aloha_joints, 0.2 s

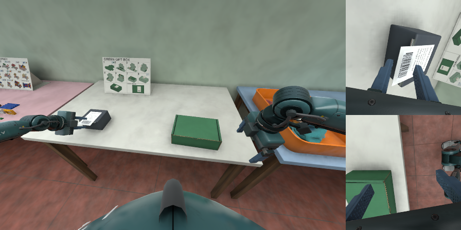R joints 88 73 -87 132 -96 87 -31, 363 -272 181, 14 0 -99, -99 1 -14, 110. L joints 87 74 -114 80 -80 18 -97, 566 499 87, 71 -9 -70, 70 -8 71, 37. Torso joints 387. Base. Head 0 41. Camera 113 0 542, 75 0 -66, 0 -100 0
[1.514, 1.297, -1.993, 1.398, -1.396, 0.306, -1.685, 0.33, 1.539, 1.267, -1.515, 2.296, -1.684, 1.521, -0.535, 1.00, 0.387, 0.000, 0.000, 0.000, 0.001, 0.720]

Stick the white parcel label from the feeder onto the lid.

[1.512, 1.296, -1.992, 1.395, -1.395, 0.306, -1.687, 0.33, 1.539, 1.267, -1.515, 2.297, -1.684, 1.521, -0.535, 1.00, 0.387, 0.000, 0.000, 0.000, 0.000, 0.720]
